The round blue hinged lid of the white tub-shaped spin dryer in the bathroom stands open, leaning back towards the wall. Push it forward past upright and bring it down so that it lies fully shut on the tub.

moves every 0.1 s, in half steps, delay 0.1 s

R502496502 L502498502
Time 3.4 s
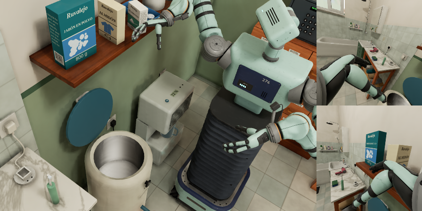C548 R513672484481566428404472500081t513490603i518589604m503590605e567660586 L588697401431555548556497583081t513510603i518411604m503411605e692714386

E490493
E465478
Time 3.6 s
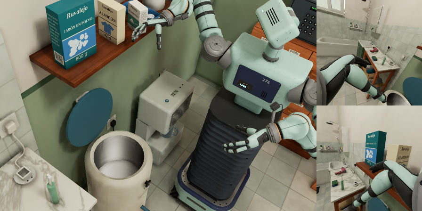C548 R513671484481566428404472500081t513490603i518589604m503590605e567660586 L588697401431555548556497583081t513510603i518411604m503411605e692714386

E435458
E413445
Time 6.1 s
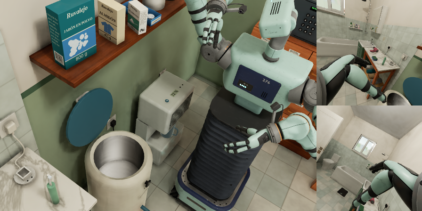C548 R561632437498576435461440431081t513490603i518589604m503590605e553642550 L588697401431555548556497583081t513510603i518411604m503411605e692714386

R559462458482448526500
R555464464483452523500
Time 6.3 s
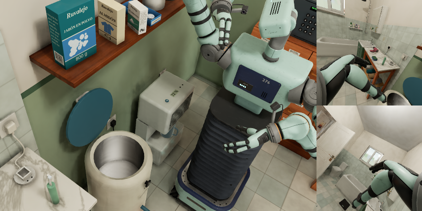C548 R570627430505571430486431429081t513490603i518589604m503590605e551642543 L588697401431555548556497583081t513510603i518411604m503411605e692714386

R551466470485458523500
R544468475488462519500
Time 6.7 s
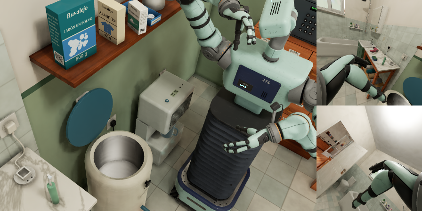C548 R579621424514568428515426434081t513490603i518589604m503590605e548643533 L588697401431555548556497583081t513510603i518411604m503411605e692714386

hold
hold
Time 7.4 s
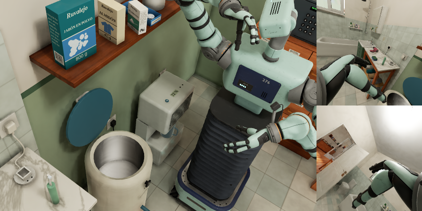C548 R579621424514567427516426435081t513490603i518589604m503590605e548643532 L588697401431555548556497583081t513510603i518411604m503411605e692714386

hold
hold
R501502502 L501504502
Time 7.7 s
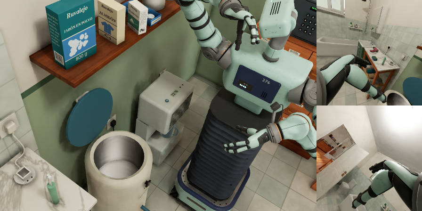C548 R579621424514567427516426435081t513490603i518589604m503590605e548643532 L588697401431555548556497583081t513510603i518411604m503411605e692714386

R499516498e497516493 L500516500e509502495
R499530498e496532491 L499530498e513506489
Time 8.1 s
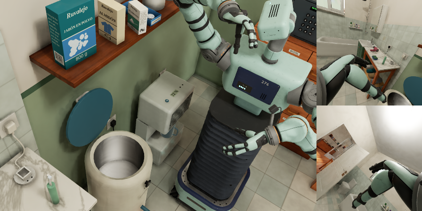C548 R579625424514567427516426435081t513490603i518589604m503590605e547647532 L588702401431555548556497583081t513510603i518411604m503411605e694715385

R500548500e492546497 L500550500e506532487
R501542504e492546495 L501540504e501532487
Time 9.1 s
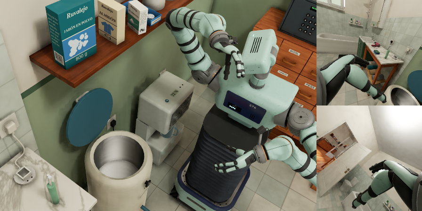C548 R578651423514568428515426434081t513490603i518589604m503590605e543672530 L587727400432554549556496583081t513510603i518411604m503411605e696732377

R505532507e494548489 L502532506e497530486
R505524509e496546489 L503524503498500501500e497526486
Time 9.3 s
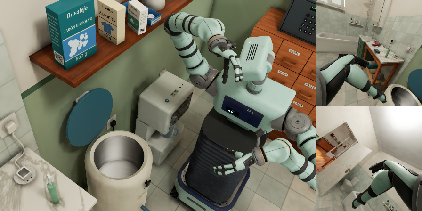C548 R578655423515568428515426434081t513490603i518589604m503590605e542678529 L588731400432554549556496583081t513510603i518411604m503411605e695736376

R508512510498500501500e499538487 L504510505e496516489
R508498510e502516495 L505498507e500502496
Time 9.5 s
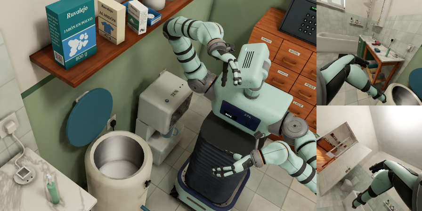C548 R579658424515568428515426434081t513490603i518589604m503590605e542683528 L588735400431554548556496583081t513510603i518411604m503411605e695738374

Re502500499 Le502498499
L502494506
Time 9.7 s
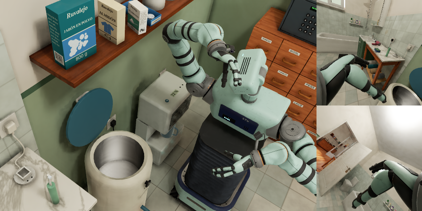C548 R579659424514567427516426434081t513490603i518589604m503590605e542685527 L588735400431555548556497583081t513510603i518411604m503411605e695738373

hold
hold
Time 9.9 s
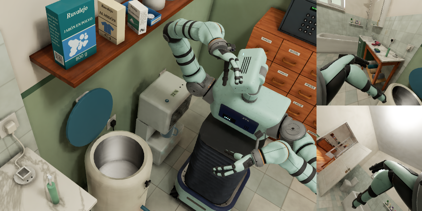C548 R580658425514567427516426435081t513490603i518589604m503590605e542685528 L588734401431555548556497583081t513510603i518411604m503411605e696738374

R484518470503496503500t500503501i500497501m500497500e482508470
R470536445505490507500t500509501i500491501m500491500e471516451 L500500500
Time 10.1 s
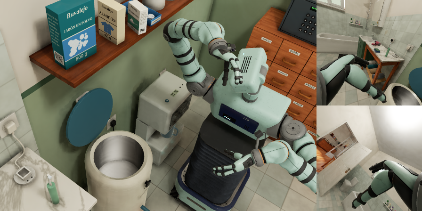C548 R580658425514567427516426435081t513490603i518589604m503590605e542685528 L588734401431555548556497583081t513510603i518411604m503411605e695738374

R457552431503488507500t500512501i500489501m500488500e467522446
R449562427501488508500t500512500i500488500m500488500
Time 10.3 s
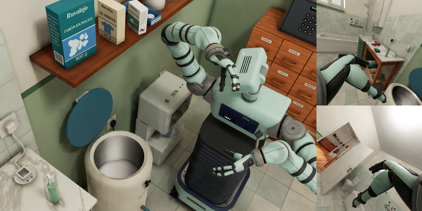C548 R577662419515569429520428434080t513493604i518585605m503586605e539686523 L588735401431555548556497583081t513510603i518411604m503411605e695738374

R441570428501488508500t500511500i500490500m500488500
R434576433501488508500t500511500i500489500m500488500
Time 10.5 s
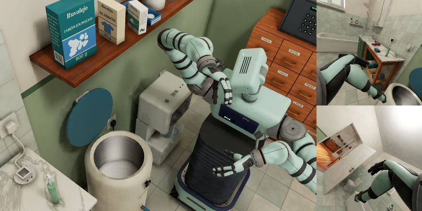C548 R571669410516570430525429434064t513501605i518577606m503578605e535689517 L588735401431555548556497583081t513510603i518411604m503411605e695738374

R427580444501490508500t500513500i500489500m500488500e452558448
R421584455501492508500t500512500i500489500m500488500e452564458
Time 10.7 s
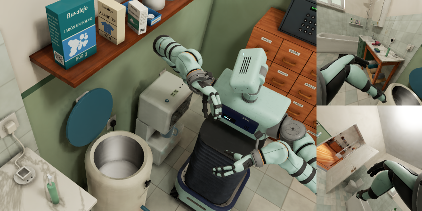C548 R563678402517571432531430435051t513507605i518571606m503571605e531693511 L588735401431555548556497583081t513510603i518411604m503411605e695738374

R415586474500496506500t500510500i500488500m500488500
R414586494500502506500t500510500i500489500m500489500
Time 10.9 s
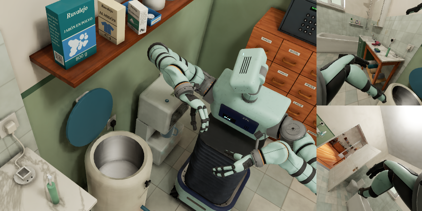C548 R555687397517572433535432436036t513515605i518564606m504563605e526700507 L588735401431555548556497583081t513510603i518411604m503411605e695738374

R414582516500506506500t500506500i500494500m500495500
R414578533501510504500t500504500i500496500m500497500
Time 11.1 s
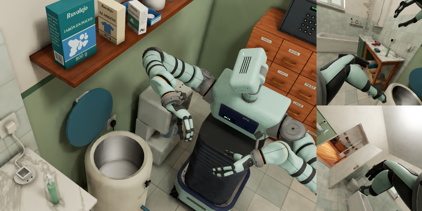C548 R545697396515572432536432436024t513520605i518557606m504556606e521706508 L588735401431555548556497583081t513510603i518411604m503411605e696738374

R414572550505518502500t500502499i500497499
R417564562508522503500t501509498i500492498m500495499
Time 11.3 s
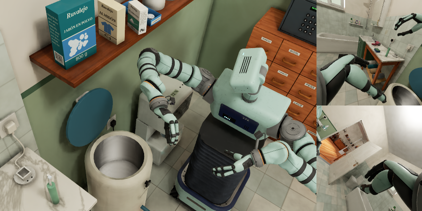C548 R535706399512572432535433435018t513523605i518554606m504554605e518711513 L588735401431555548556497583081t513510603i518411604m503411605e696738374

R420556571508524503500t500502500i500500499m500499500
R421550579510528503500i500502501
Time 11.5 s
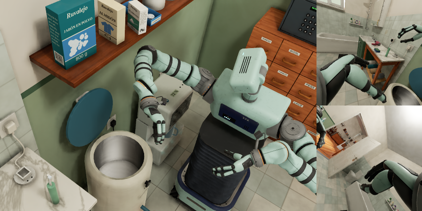C548 R525714405505574433530435430013t513526604i518551605m504553605e516713522 L588735401431555548556497583081t513510603i518411604m503411605e696738374

R423544585510532503500i500504501
R425538589509536501500
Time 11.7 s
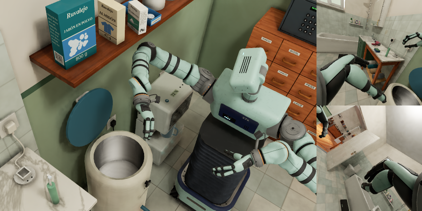C548 R516720414497576435523437426012t513527604i518551605m504552605e516715531 L588735401431555548556497583081t513510603i518411604m503411605e696738374

R426534592506536500500
R429530594502538499500
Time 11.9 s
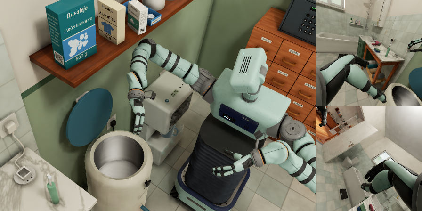C548 R504726427486578439510440421014t513526605i518553605m504552605e518720545 L588735401431554548556497583081t513510603i518411604m503411605e696738374

R429530594499538498500
R429530595495538498500
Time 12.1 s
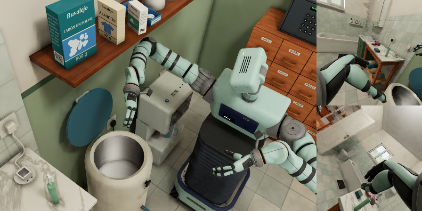C548 R496730437478578441498439421014t513526605i518553605m504552605e520725554 L588735401432555548556497583081t513510603i518411604m503411605e696738374

R429528595492540497500
R427526596492540497500e534528560
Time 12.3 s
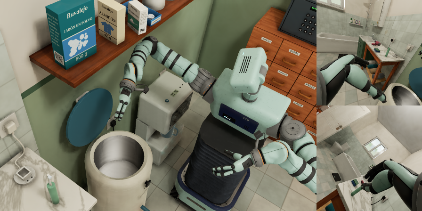C548 R489732445472577442489438423014t513526605i518553605m504552605e521728558 L588735401432555548556497583081t513510603i518411604m503411605e696738374

R427526596490540495500e533530554
R428526598488540496500e530538546
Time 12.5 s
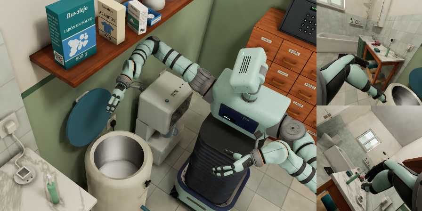C548 R481736456465575444476435428014t513526605i518553605m504552605e525732565 L588735401432555548556497583081t513510603i518411604m503411605e695738374

R428526598486540497500
R427526596485540495500
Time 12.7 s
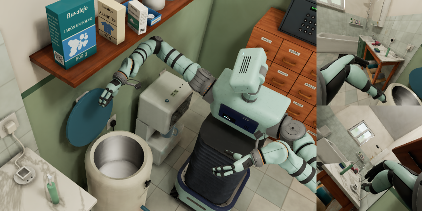C548 R472739467458573447464432435014t513526605i518553605m504552605e529736571 L588735401431555548556497583081t513510603i518411604m503411605e695738374

R428526592487538494500
R431526588487538494500
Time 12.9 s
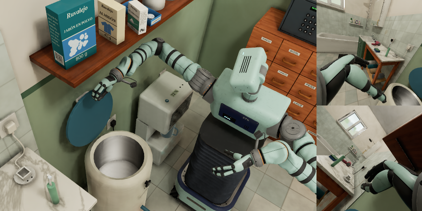C548 R464742478452571449454430446014t513526605i518553605m504552605e532742575 L588735401432555548556497583081t513510603i518411604m503411605e695738374

R436522584487538494500
R442518573487534494500
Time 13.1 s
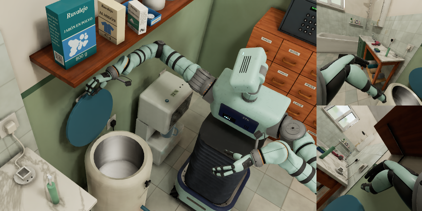C548 R456746488446570453445428457014t513526605i518553605m504552605e534748577 L588735401432555548556497583081t513510603i518411604m503411605e695738374

R454514558490530495500
R468508544492524497500
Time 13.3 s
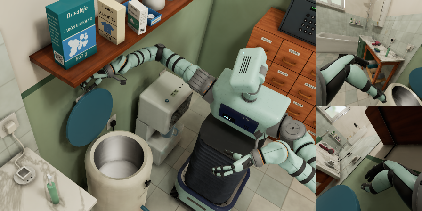C548 R447749498441569457437428470014t513526605i518553605m504552605e535755577 L588735401432555548556497583081t513510603i518411604m503411605e695738374

R483502523497514497500
hold
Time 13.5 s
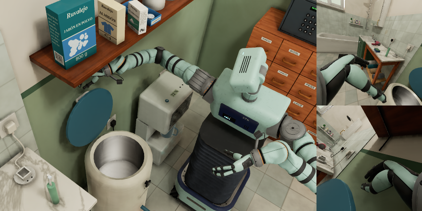C548 R445750501440569459435428476014t513526605i518553605m504552605e535757577 L588735401432555548556497583081t513510603i518411604m503411605e695738374

hold
hold
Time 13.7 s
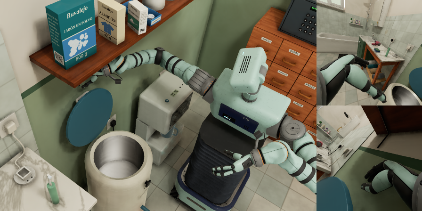C548 R444750502439569461433429478014t513526605i518553605m504552605e535757577 L588735401432555548556497583081t513510603i518411604m503411605e695738374

hold
hold
R504492500
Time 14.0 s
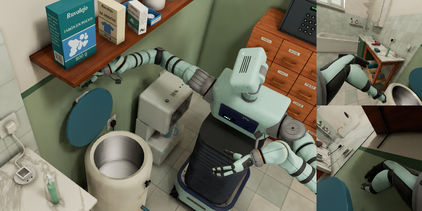C548 R444750502439569461434429478014t513526605i518553605m504552605e535757577 L588735401432555548556497583081t513510603i518411604m503411605e695738374

hold
hold
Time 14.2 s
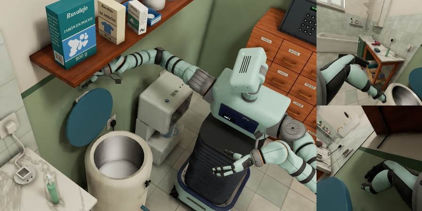C548 R444750502439569461434429478014t513526605i518553605m504552605e535757577 L588735401432555548556497583081t513510603i518411604m503411605e695738374

hold
R497516497498502501500
R493534494
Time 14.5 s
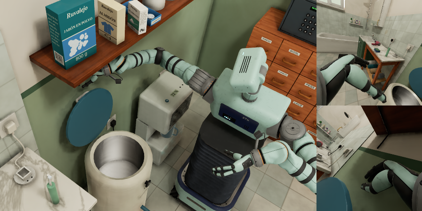C548 R444750502439569461434429478014t513526605i518553605m504552605e535757577 L588735401432555548556497583081t513510603i518411604m503411605e695738374

R493538488
R498534484
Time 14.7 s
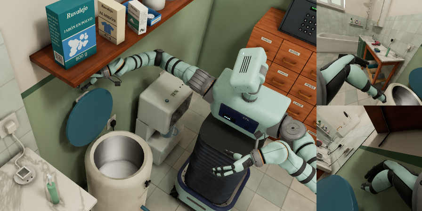C548 R443754501439569461434428479014t513526605i518553605m504552605e534760575 L588735401432555548556497583081t513510603i518411604m503411605e695738374

R504518483495502498500
R511502483489504494500t500498500i500502500m500502500e494516489
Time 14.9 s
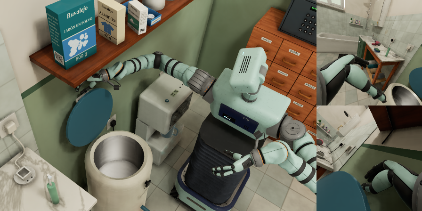C548 R442759499439569461433428479014t513526605i518553605m504552605e533765573 L588735401432555548556497583081t513510603i518411604m503411605e695738374

R527492475483506489500t500497500m500503500e493520488
R544490464481508488500m500502500e493532481
